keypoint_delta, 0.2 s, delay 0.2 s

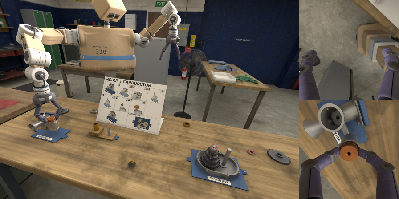R -489 425 591, 0 100 0, 63 0 78, 32, tips 0 -25 146, 0 24 146. L 155 151 1005, 0 100 0, -93 0 -36, 126, tips 0 75 146, 0 -74 147. Base. Camera 544, 2 44 90, 100 -5 0

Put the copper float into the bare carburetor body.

R500501500476501470525501530t500483500i500520501 L500500500 B500500500
